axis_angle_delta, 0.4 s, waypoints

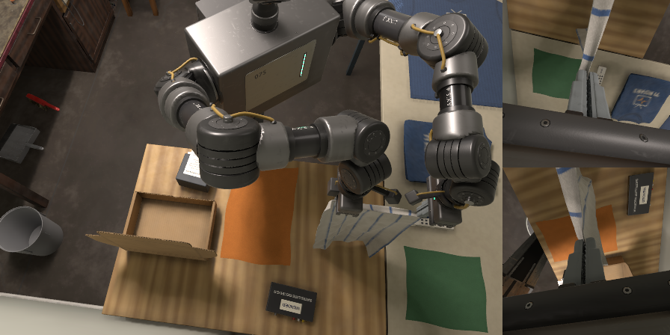R 493 -61 473, 0 1 -100, 77 -64 -1, 2. L 620 95 473, 0 -1 -100, -77 64 0, 2. Base. Camera 592 -382 1295, -32 21 -92, 53 85 1

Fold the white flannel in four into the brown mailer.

right position: -0.1 0.0 -0.1; rotation: -0.99 0.11 0.10 0.7; gripper: 0.0
left position: 0.1 0.2 -0.1; rotation: 0.83 -0.53 0.15 0.3; gripper: 0.5
